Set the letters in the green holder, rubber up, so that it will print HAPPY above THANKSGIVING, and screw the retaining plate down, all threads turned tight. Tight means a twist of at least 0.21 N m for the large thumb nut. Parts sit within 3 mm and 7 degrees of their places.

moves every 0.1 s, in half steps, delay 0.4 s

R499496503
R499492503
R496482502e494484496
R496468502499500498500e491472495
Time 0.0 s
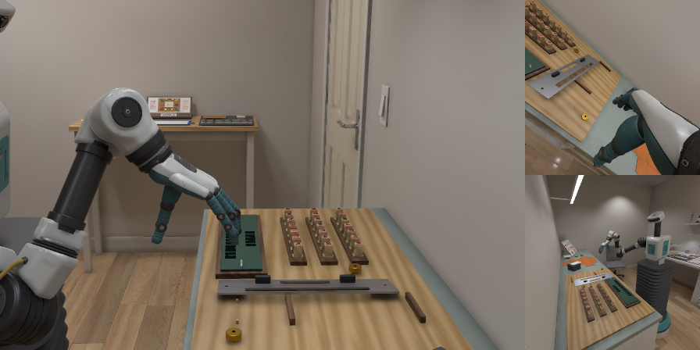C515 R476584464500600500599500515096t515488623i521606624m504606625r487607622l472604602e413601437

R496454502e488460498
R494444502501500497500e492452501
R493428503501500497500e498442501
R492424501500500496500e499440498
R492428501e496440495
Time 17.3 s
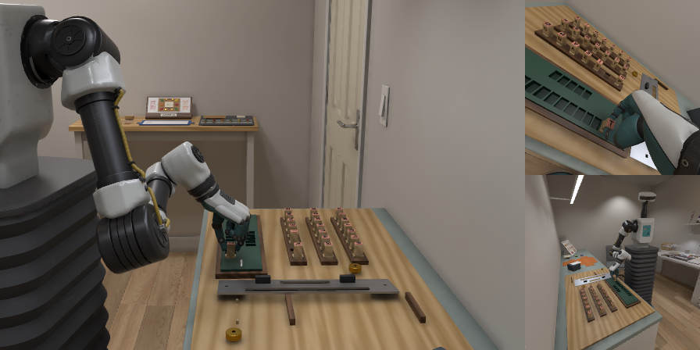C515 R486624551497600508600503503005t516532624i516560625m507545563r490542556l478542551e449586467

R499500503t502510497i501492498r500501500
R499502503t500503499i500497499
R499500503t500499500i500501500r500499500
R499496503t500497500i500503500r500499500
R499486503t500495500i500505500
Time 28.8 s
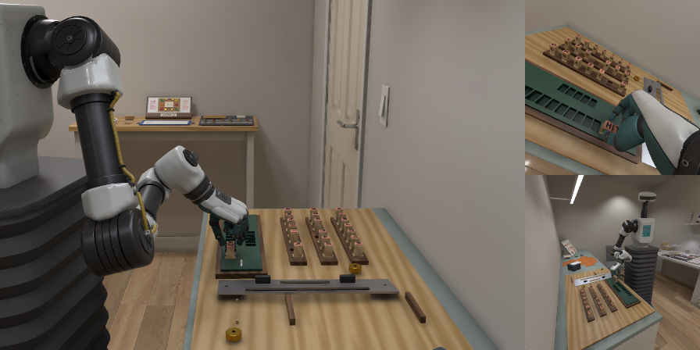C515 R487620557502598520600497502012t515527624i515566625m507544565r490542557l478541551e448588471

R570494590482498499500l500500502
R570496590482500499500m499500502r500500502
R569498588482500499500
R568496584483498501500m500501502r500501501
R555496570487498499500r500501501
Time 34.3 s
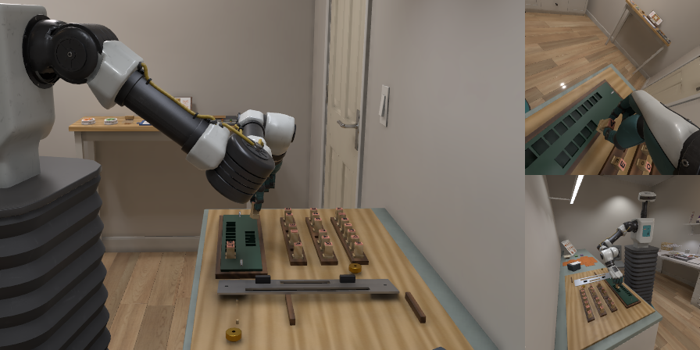C515 R498612591499600491455507589005t515532624i516560625m507545563r490543556l478542551e494560496

R468498433506414510500
R471502436505416511500
R478514446497432514500
R485528463488452518500
R492532480485474515500
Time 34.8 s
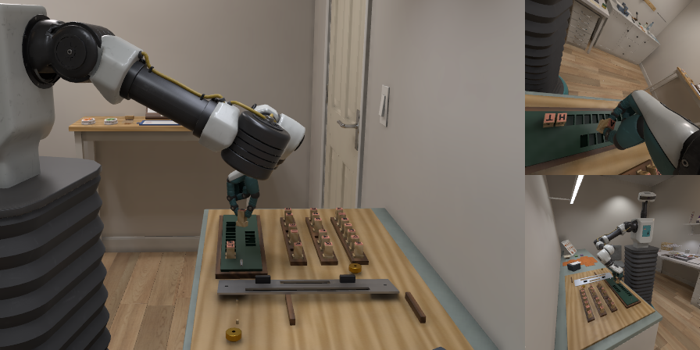C515 R490612575498600499407498537005t515532624i516560625m507545563r490543556l478542551e499552493

R496528491485490511500
R499516498
hold
hold
R497498499t502512497i501490497
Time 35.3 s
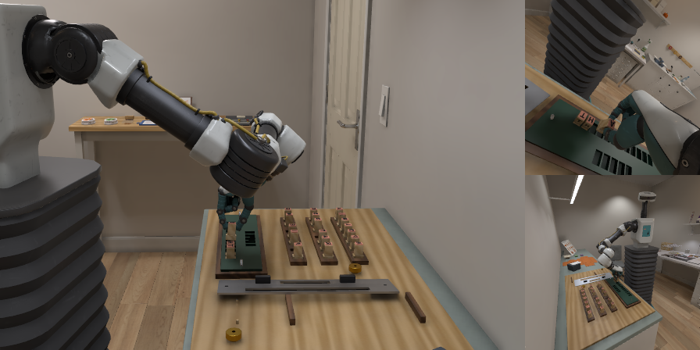C515 R485617565487599492401487494005t515532624i516560625m507545563r490543556l478542551e491565500

hold
hold
hold
R500502496499504503500
R501506491498506505500
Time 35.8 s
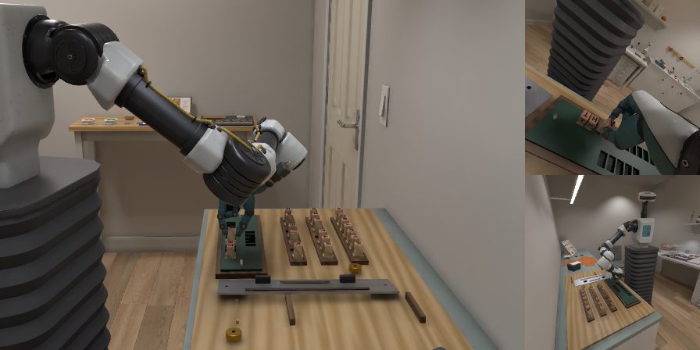C515 R485619565486598489401485495005t516532624i516560625m507545563r490543556l478542551e490567501

R501508491
R500506496
R500504500
R500502504
R500500506
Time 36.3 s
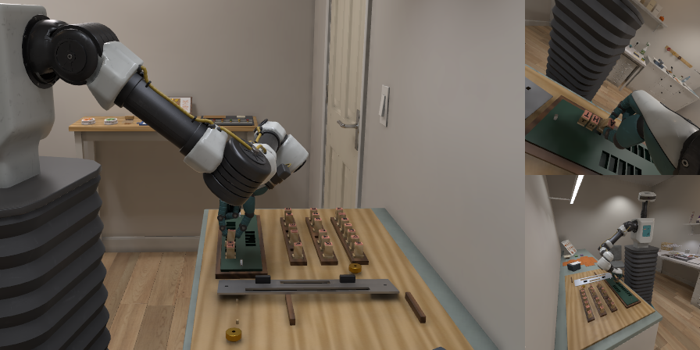C515 R486620564484598489401484497005t516533624i516561625m507545563r490543556l478542551e490566501

R502498506501500497500
R499498498511502491500
R494500490524504484500
R489502483529502481500
R489504483528502484500
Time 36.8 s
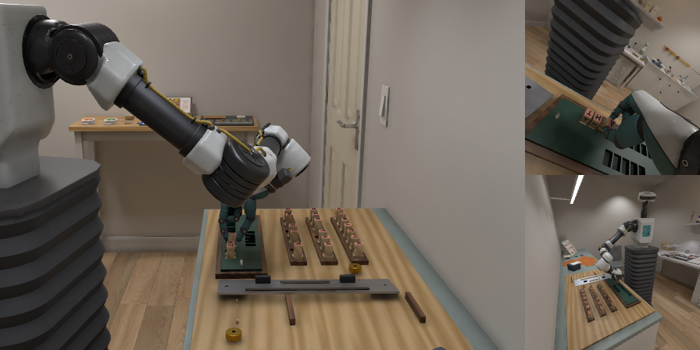C515 R486622564483598489401483498005t516533624i516561625m507545563r490543556l478542551e490567501

R491510489520500490500
R493512494512500493500
hold
R496502500
hold
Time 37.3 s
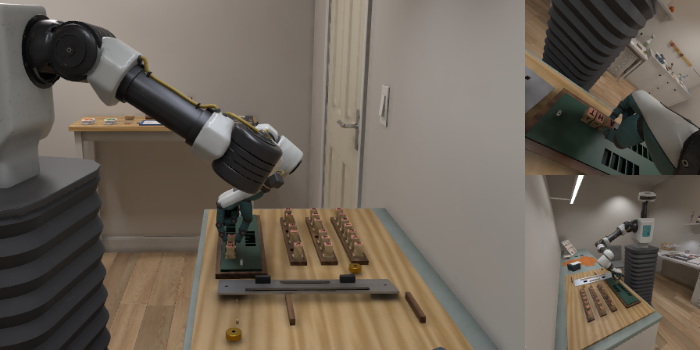C515 R485622563494600505400494498005t516533624i516561625m507545563r490543556l478542551e496556490

hold
hold
R498500501t501505498i501494498
Rt501500500i500499500
R498498501t500498500i500502500
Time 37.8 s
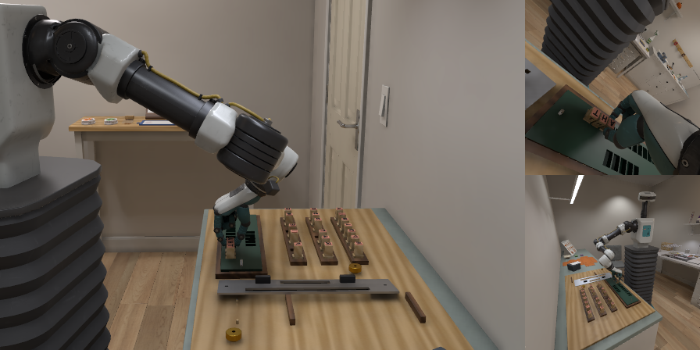C515 R485624562497599510400498497005t516533624i516561625m507545563r490543556l478542551e497553487

R498494501t500496500i500504500
R498484501t500496500i500504500
R501472502500504500500m500500501r500499501l500500501
R513462516498516501500t500498500i500502500m500499505r500498504l501498503
R527458534496534502500m500498507l500499503
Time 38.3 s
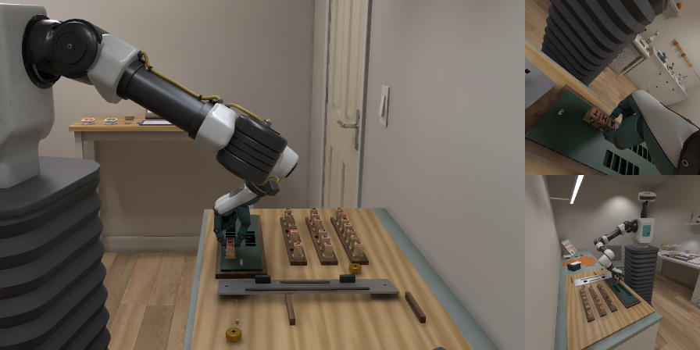C515 R485625562497599510400498497007t516531624i516562625m507545563r490543556l478542551e497553487

R546470554494556502500m500498505r500499506l500498505
R562484570493572503500i499501500m500499504l500500503
R569496577493580503500r500500504l500500503
R570498579493582505500m499500502r500500502
R570498579493582505500m499500502r500500502l500500502
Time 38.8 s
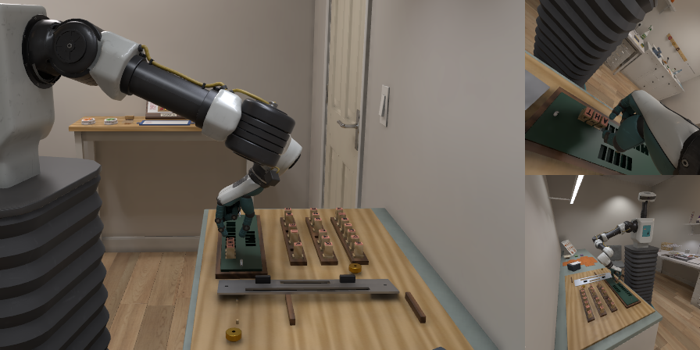C515 R489618566498600509401497512013t515527624i516567625m507543569r490541559l478540554e501544489

R572498578494582507500l501500501
R571498577496582506500m500501502r500499501
R571498572496584506500r500499501l501499501
R567498557496584506500
R564496540499584507500m500501501
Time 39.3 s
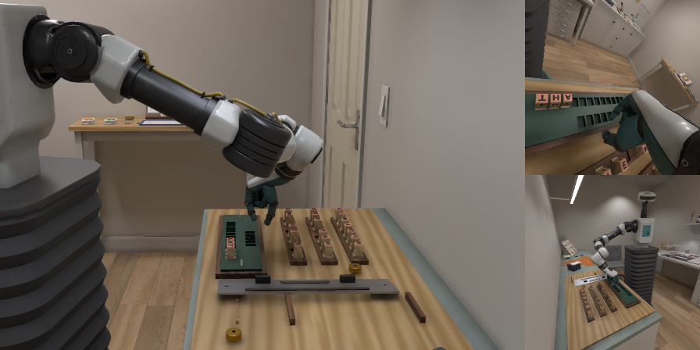C515 R506617584497600503430496571013t515527624i515568625m506542572r490541565l478540558e497555495

R562498520498582505500
R560496508500582504500
R557498502500582504500
R557498502500584506500
R557498502500582506500
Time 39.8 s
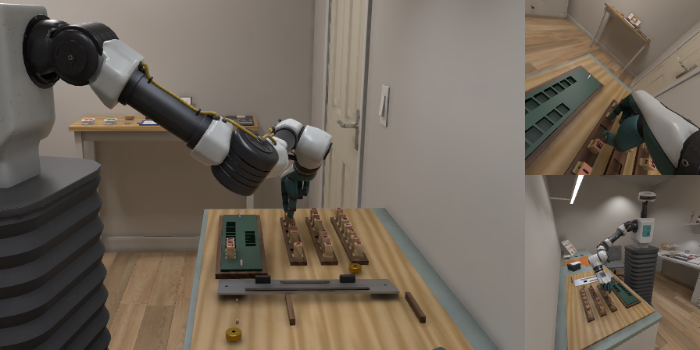C515 R523617598492600503492496600014t515527624i515568625m506543574r490540566l479539560e493563501

R557498502502582506500
R556498500504582505500
R558498500504584505500
R556498500503584503500
R555498501503580503500
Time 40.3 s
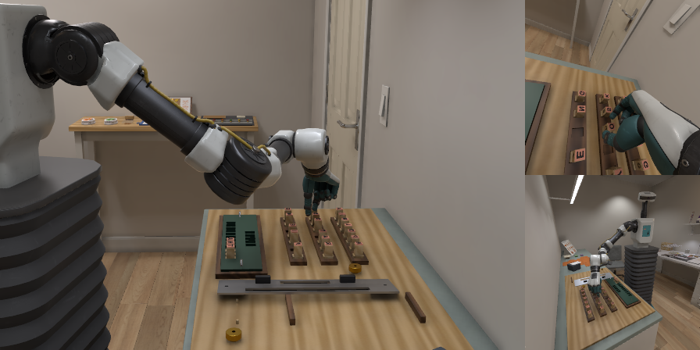C515 R538617599490599509557498582014t515527624i515568625m506543574r490540566l479539560e489568504

R544498501503568503500
R533498501503554501500
R519502499502536499500
R512502497502522499500
hold
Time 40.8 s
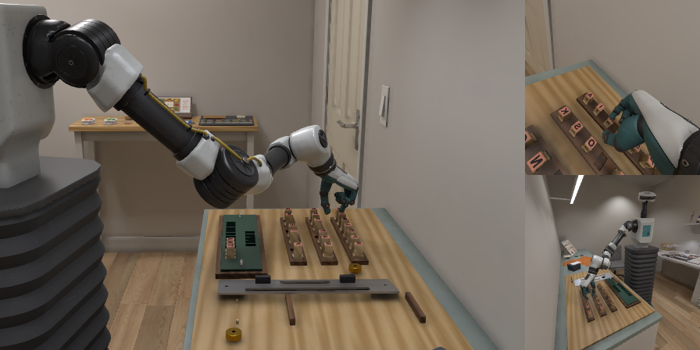C515 R552617599495598519596500528014t515527624i515568625m506543574r490540566l479539560e483573518

hold
R497498499
hold
hold
hold
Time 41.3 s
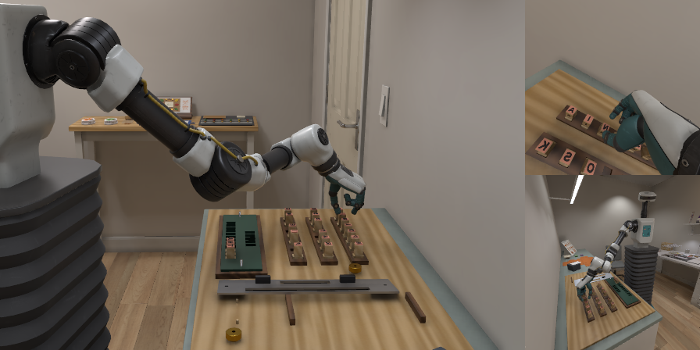C515 R557617599499598521600500505014t515527624i515568625m506543574r490540566l479539560e481573524

R497514499
R497532499
R497538499
R497528499
R497512499
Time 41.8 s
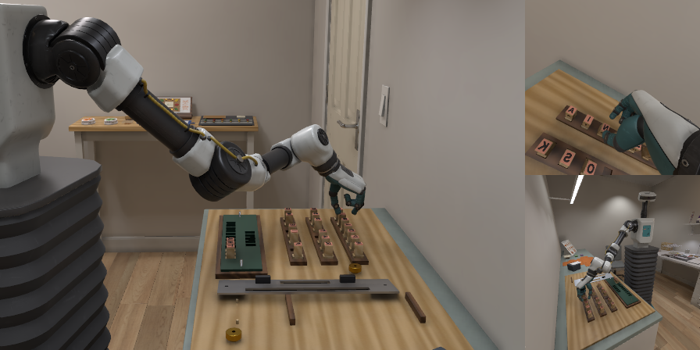C515 R557618600499598521600500505014t515527624i515568625m506543574r490540566l479539560e481573524

hold
hold
Rt499504500i500495500
R497496499
Rt500504500i501495500
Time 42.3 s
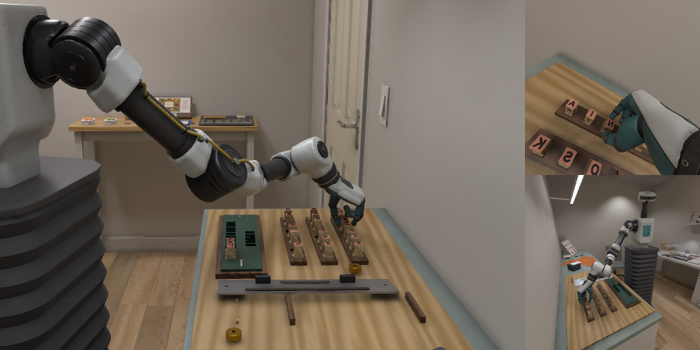C515 R557625600499598521600500505014t515527624i515568625m506543574r490540566l479539560e479574526

Rt500503500i501494500
Rt500503500
Rt500499500i500499499
Rt501505499i501495498m500500499r500500499l500500499
Rt501510497i501490497m500500497r500500497l500500497
R497494499t501513496i501488496
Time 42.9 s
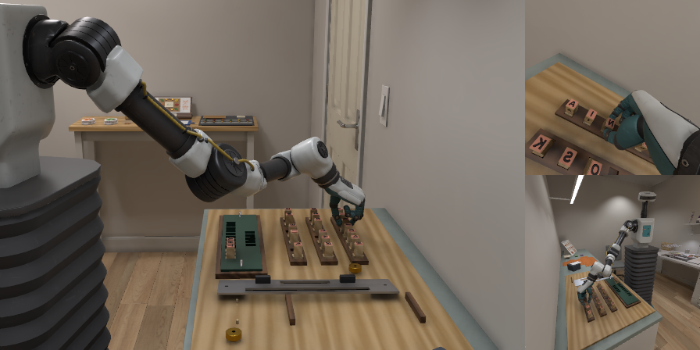C515 R557625600499598521600500505007t515531624i516562626m506544574r490540566l479539560e479574526

R497484499m500500497r500500497l501501497
R497470497t501513496i502488496m500500497r500500497
R494450496m500500497r500500497l501501498
R484436492498500501500m500500497r500500497l500500498
R456440482
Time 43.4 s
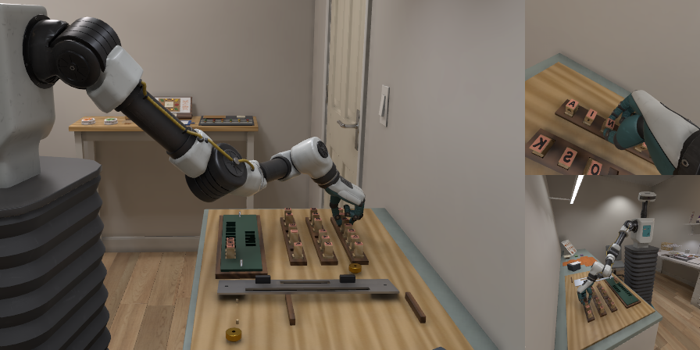C515 R557625600499598521600500505005t515532624i516560625m506544572r490540563l479539557e479574526

R424458469496500502500m500500497r500501497l500500498
R402478458494500502500
R395488455495500504500m500500497l500501498
R395496455495500504500
R395498457495498504500m500500497r499501499
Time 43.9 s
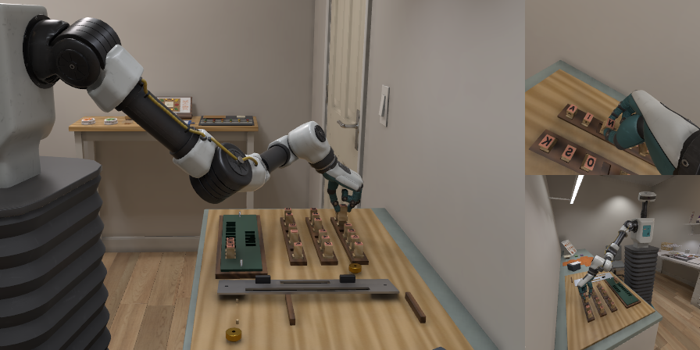C515 R554615598499598521600500505005t515532624i516560625m507544568r490540559l479540554e482573521

R394500458495498504500
R394498458495500504500
R394498458493500505500m500501499r500502499l500501499
R394498458
R394500458495500504500
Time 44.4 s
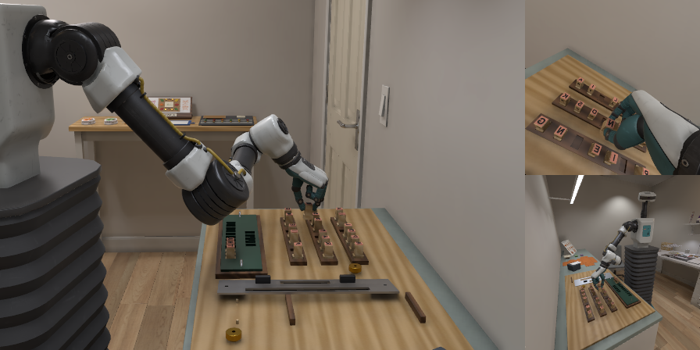C515 R527612587497599517600502506005t515532624i516560625m507544564r490541557l478541552e479578500

R394502458493500505500
R397506461490498506500
R407514465488498507500
R435524475485500511500
R469530487485500511500
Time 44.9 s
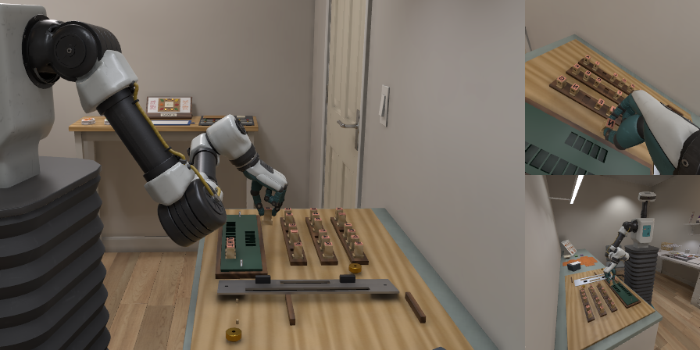C515 R502612576494599513600505505005t515532624i516560625m507545562r490543556l478542551e464587492

R492526497486500508500
R500520500490500506500
hold
hold
hold
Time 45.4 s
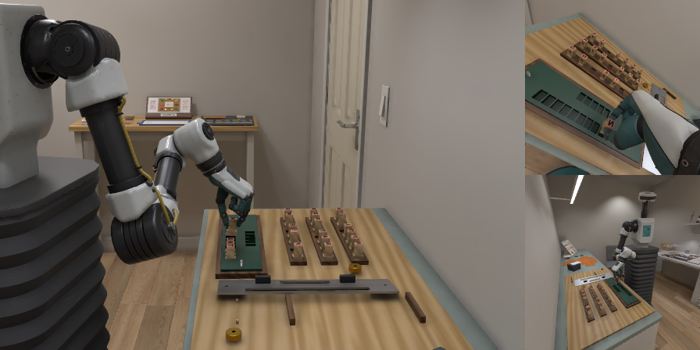C515 R486616570488599504599512505005t515532624i516560625m507545562r490543556l478542551e450594493

hold
R498498501
hold
hold
hold
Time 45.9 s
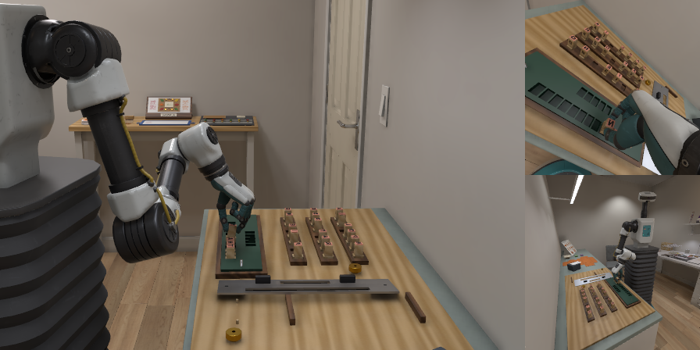C515 R486619569485599499599515505005t515532624i516560625m507545562r490543556l478542551e450594495

hold
R497498503
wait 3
R498504494
R496508491501502497500
R496510491501504497500
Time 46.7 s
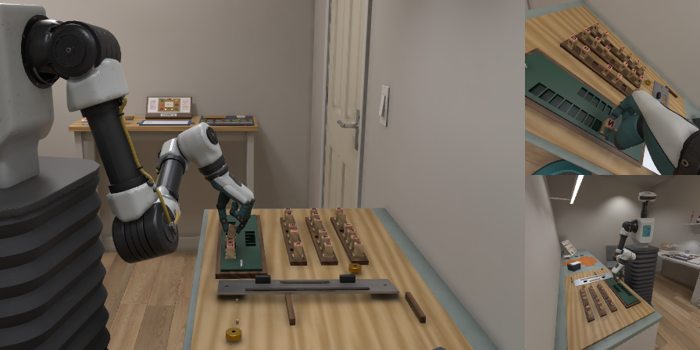C515 R486619570485599500599515505005t515532624i516560625m507545562r490543556l478542551e450594495

R497508497
hold
R502502504
R502500506
R502500506502500499500
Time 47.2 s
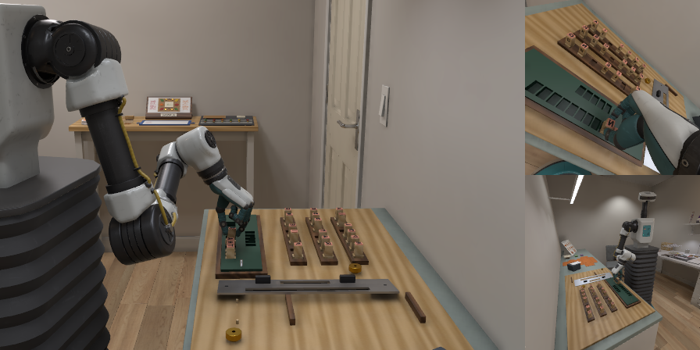C515 R486621568486599500599514503005t515532624i516560625m507545562r490543556l478542551e448594493

R498500501512500493500
R492502492522502486500
R488506488527502482500
R489508485527502482500
R491512489521502487500
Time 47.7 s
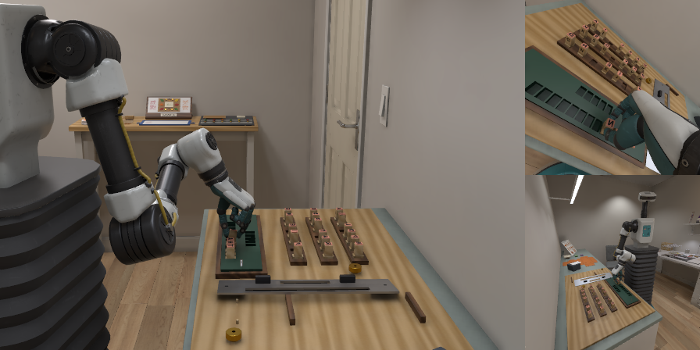C515 R486622569487599503599513503005t515532624i516560625m507545562r490543556l478542551e448594492

R493512494512500493500
R496508500
hold
hold
hold
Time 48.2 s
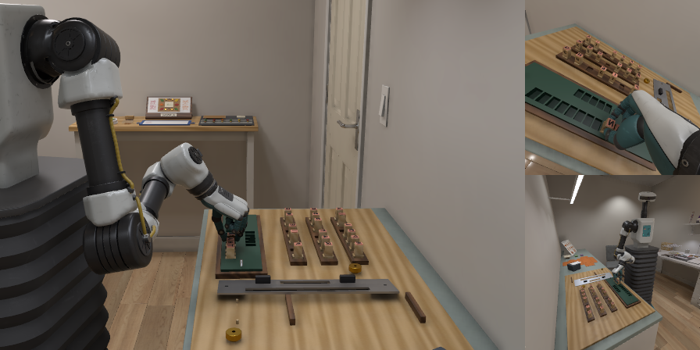C515 R485624567499598521600501503005t515532624i516560625m507545562r490543556l478542551e441593480

R498500501t501506498i501494498
Rt500499500i500499500
Rt500498500i500502500
R499496503t500496500i500504500
R499484503i500504500
R500470506i500504500m500500501
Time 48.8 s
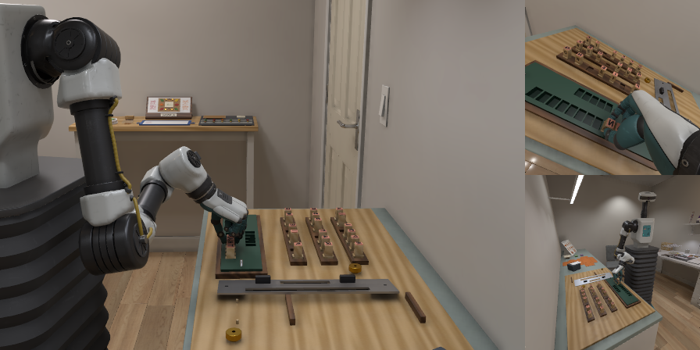C515 R485625567499598522600500503006t515531624i516560625m507545562r490543556l478542551e440593479

R516458522m500499505r500499502l500499501
R537456541i499502500m500499506r500498506l501498505
R559468564m500500506r500499504l500498504
R576486579m500501504r500497504l501498506
R584496586m499501504r500498504
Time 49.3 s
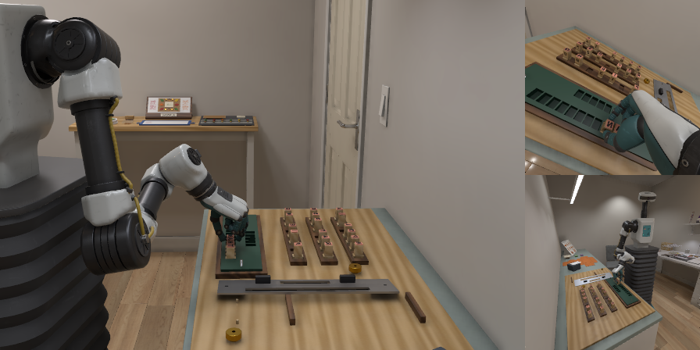C515 R485622567499598522600500503013t515527624i516565625m507545563r490543556l478542551e443593480

R584498588l501500504
R583496589499498498500l500500502
R584496586m500500502r500500502
R584496586r500501501
R584496586m500499501r500501501
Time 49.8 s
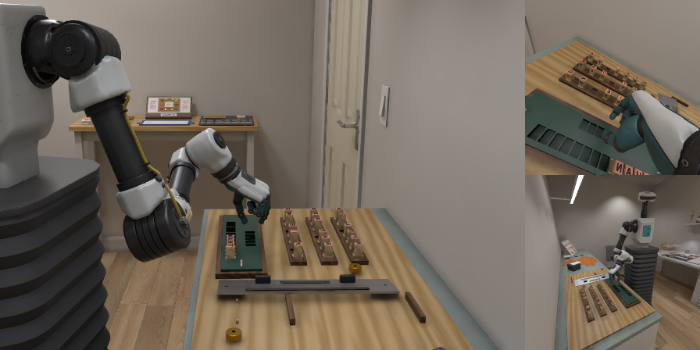C515 R502617583499598521600501503014t515527624i515567625m506545571r490539563l479539558e459591499

R584496586m500499501
R580496584
R568498574m500500501
R552498558502498499500
R533500538
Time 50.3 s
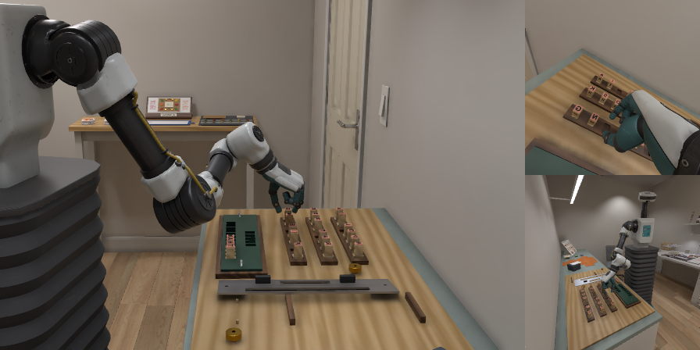C515 R521617602499598520600500504014t515527624i515567625m506544573r490540565l478539559e465586518

R519500520
R506502508
R499500503499500498500
hold
hold
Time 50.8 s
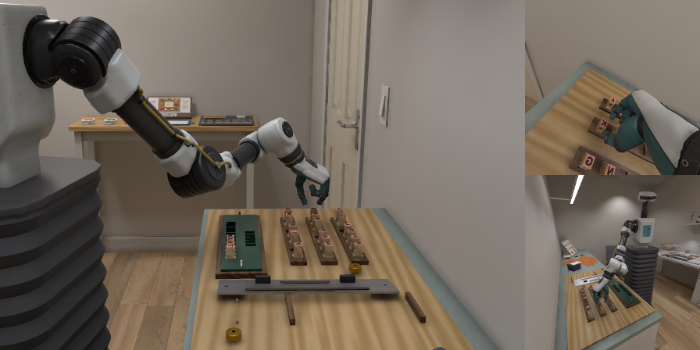C515 R538617619498598521600501505013t515527624i515567625m506544574r490540566l478539559e468575541

hold
hold
hold
R498494496
hold
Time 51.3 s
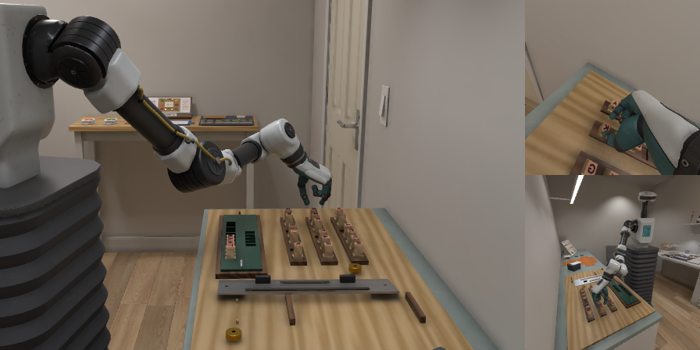C515 R539618620499598520600500505013t515527624i515567625m506544574r490540566l478539559e468575542

R498494496
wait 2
R498514496
R498530496
R497536497
R497524499
R497512499
hold
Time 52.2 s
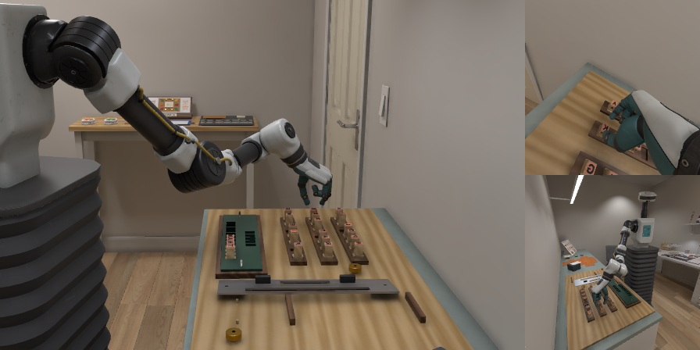C515 R539620619499598520600500505013t515527624i515567625m506544574r490540566l478539559e467575542

hold
Rt500503500i500495500
hold
Rt500503501i500495500
Rt500503501i501495500
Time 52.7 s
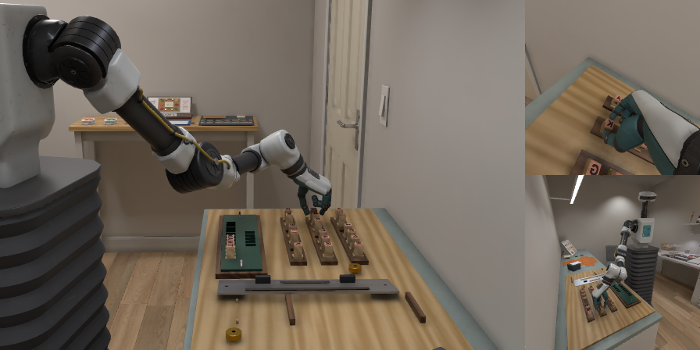C515 R539625619499598520600500505013t515527624i515567625m506544574r490540566l478539559e467576542

Rt500504500i501495500
Ri500498500
Rt501506498i501495498
Rt501510497i501490496m500500497r500500498l501501498
R497494499t501513496i502486495r500500497
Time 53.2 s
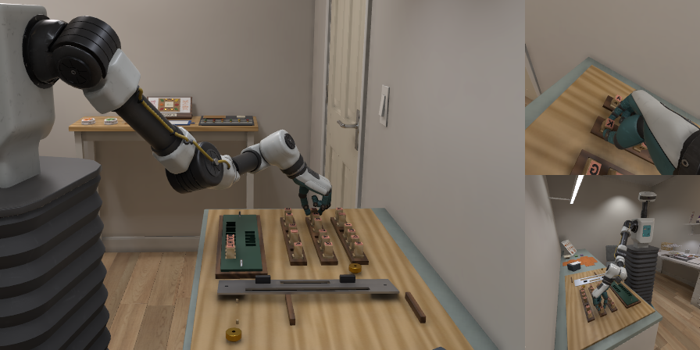C515 R539625619499598520600500505007t515530625i516561626m506544574r490540566l478539559e467576542

R497484499i502487496m500500497r500500497l501500497
R497468497t501513496m500500497r500500497l500500497
R493446494m500500497r500500497
R486434486m500500497r500500497l500500498
R460442467498500501500m500500497r500500497l501501498
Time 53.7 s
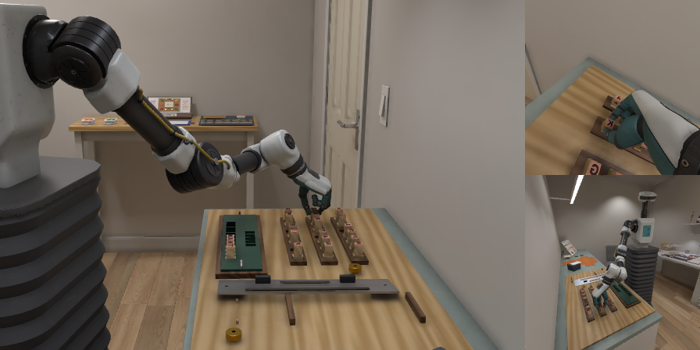C515 R539624620499598520600500505005t515532624i516560625m506544571r490540563l479540557e467576542

R431460444495500504500
R414480430m500500497r500501498l500501498
R410490425495498504500
R409498423493498505500m500500497r499501498l500501498
R410498425
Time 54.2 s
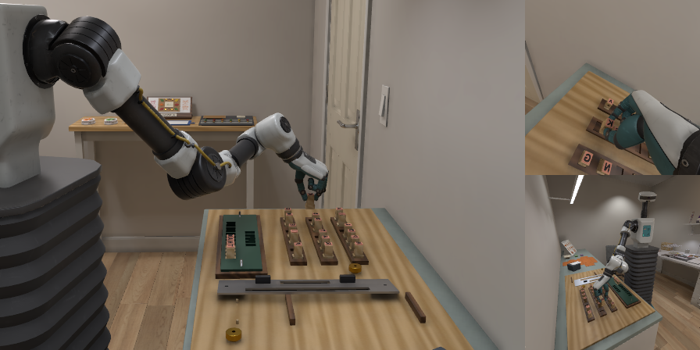C515 R532613614498598520600501505005t515532624i516560625m506544567r490540559l479540553e468579534

R408498425493500503500
R408498425493500503500m500501499r500502499l500500499
R406500426493500505500
R409500427493500505500
R412506428492498506500
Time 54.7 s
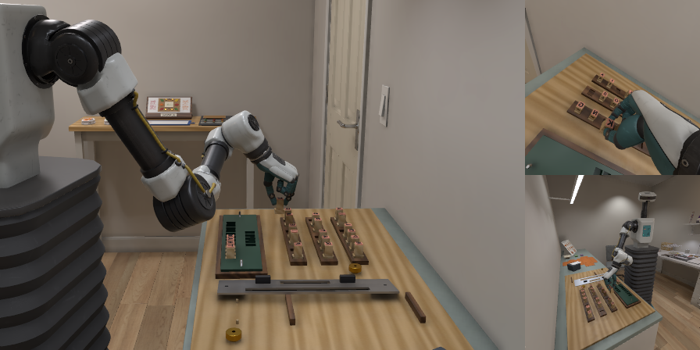C515 R511612596496599516600503505005t515532624i516560625m507544563r490541556l479542551e463588514

R420514432488498507500
R443524452485498511500
R470530476483500511500
R491528493485500511500
R500520500490500506500
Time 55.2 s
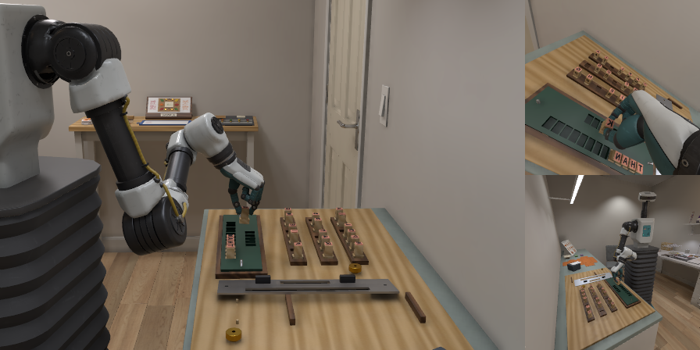C515 R491612580493599511600507506005t515532624i516560625m507545563r490543556l478541550e452594503

R500508500
R498502501498500501500
hold
hold
hold
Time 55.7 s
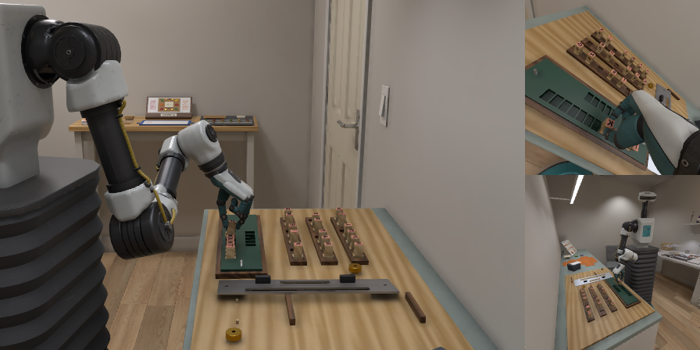C515 R486619575485599500599515505005t515532624i516560625m507545563r490543556l478541550e447595501

hold
hold
hold
R499498503
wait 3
R496502495498504496500
R495506489498506494500
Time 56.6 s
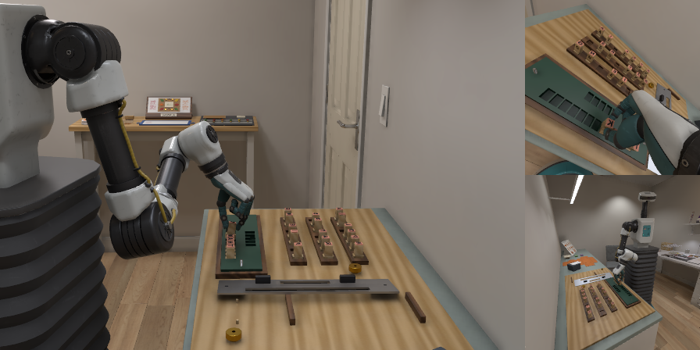C515 R486619575485599500599515505005t515532624i516560625m507545563r490543556l478541550e447595501

R495510489498506494500
R498508494
R500506500
R502502504
R502500506
R502498506504500498500
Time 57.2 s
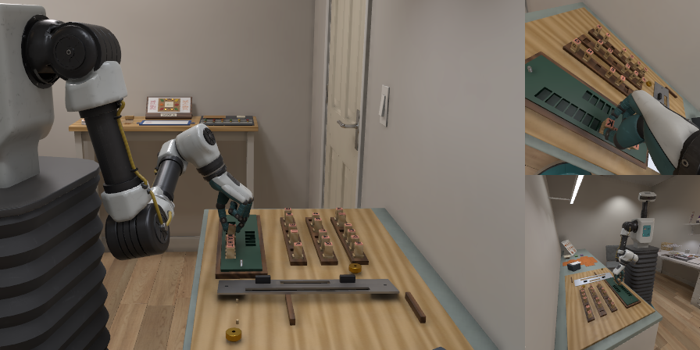C515 R485621573488599499599512502005t515532624i516560625m507545563r490543556l478541550e444596500

R497500499512502493500t502512497
R492502492522502486500
R488506488527502482500
R489508485527502482500
R491510489521502487500
